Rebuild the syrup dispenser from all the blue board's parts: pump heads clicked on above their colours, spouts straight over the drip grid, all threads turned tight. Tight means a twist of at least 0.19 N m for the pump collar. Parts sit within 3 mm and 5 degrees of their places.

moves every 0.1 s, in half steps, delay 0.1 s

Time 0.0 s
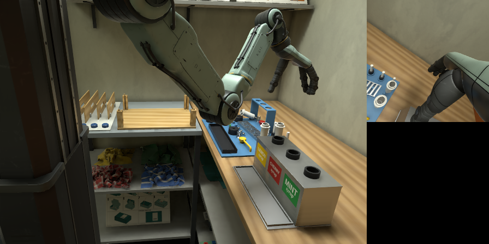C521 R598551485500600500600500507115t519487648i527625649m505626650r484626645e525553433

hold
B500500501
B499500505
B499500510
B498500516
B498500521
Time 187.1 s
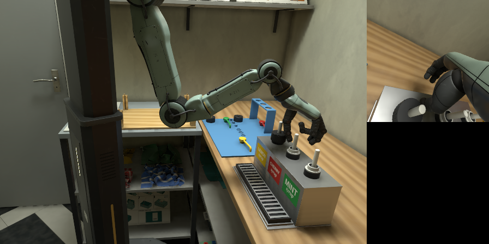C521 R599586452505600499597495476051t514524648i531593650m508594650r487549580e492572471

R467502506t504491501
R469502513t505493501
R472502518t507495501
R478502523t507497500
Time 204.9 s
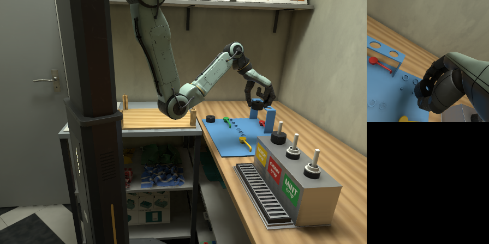C521 R584579526505600500600495493044t520524648i531587650m508587650r487552568e490571490

R504472400500474500500
R506474401500474500500
R506476401499474502500
R506476401499474502500
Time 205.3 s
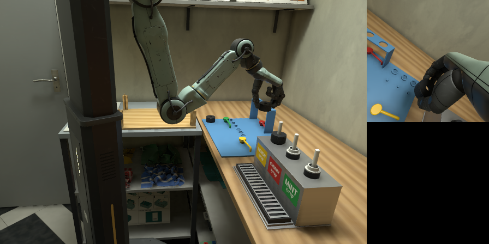C521 R585573504505600501599495514044t520524648i531587650m508587650r487552568e488572481

R506476401498474499500
R506478401498476499500
R507478400499476502500
R507480397499476502500
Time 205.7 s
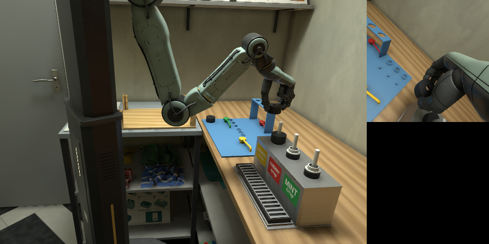C521 R586568482505600502594494534044t520524648i531587650m508587650r487552568e493571474

R505482396499478502500
R505484396499478502500
R507486394499478502500
R505490396500480500500
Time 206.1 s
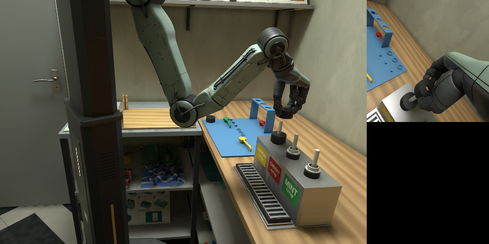C521 R588564459504600503586495551044t520524648i531587650m508587650r487552568e502567463

R506496404500484500500
R504502416499488502500
R504512439499490502500
R503518461
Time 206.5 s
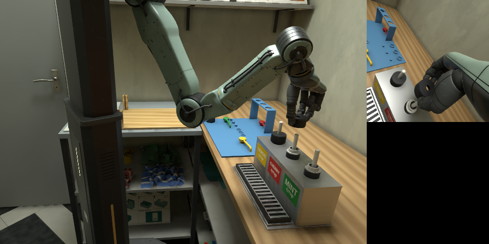C521 R589563438504600504579495561044t520524648i531587650m508587650r487552568e509562450

R501514483498498499500
hold
R499500502
R500500500499500502500
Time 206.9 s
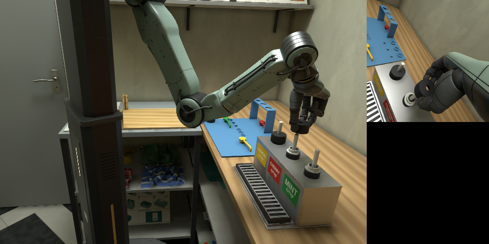C521 R589566435504600503578495562044t520524648i531587650m508587650r487552568e509561448

R500500500
R500502500
R497518500
R492538501497500500500
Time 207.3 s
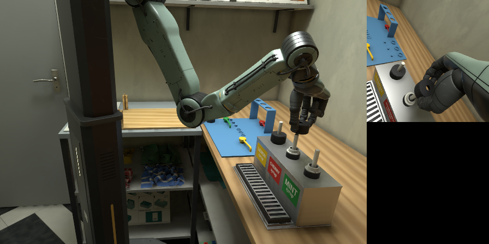C521 R589567435503600503578495562044t520524648i531587650m508587650r487552568e509561448

R492540501
R496530502
R500522500
R500522500500494500500
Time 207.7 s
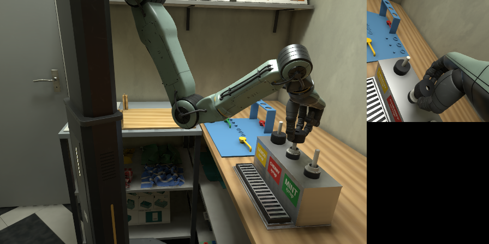C521 R588575435503600502578496562044t520524648i531587650m508587650r487552568e505564450

R500526500500480500500
R500532500500468500500
R501530498500468500500
R500526500500476500500
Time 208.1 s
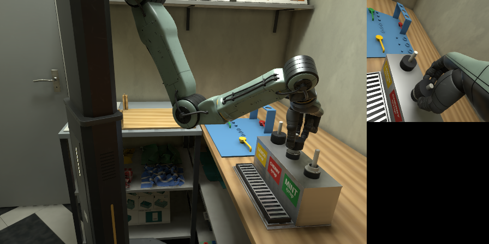C521 R588581435503600502566496575044t520524648i531587650m508587650r487552568e506563450

R500520500500488500500
R500516500500496500500
R500510500
hold
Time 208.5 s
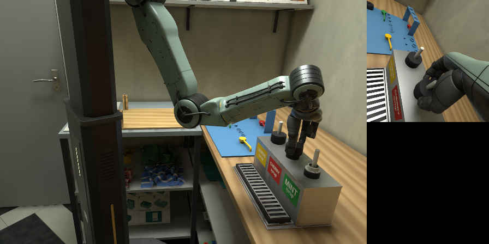C521 R588585435502600503559496580044t519524648i531587650m508587650r487552568e507563449

hold
R497500500500528500500
R497500500500556500500
R497500500498574499500
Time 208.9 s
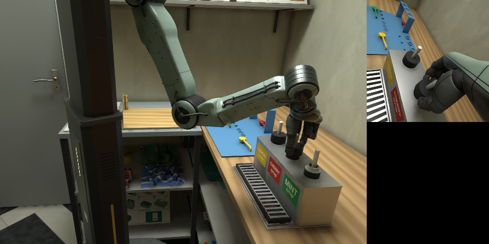C521 R588585435503600502571496571044t519524648i531587650m508587650r487552568e505564450

R497500500498584499500
R497500500498586499500
R499500502498582499500
R499500502498578499500
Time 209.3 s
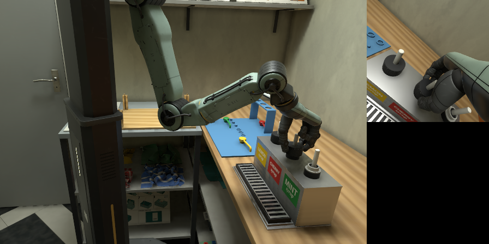C521 R588585435503600500599497516044t519524648i531587650m508588650r487552568e493570461

R499500502498576499500
R499500502500568500500
R499498502500556500500
R499498502498538499500
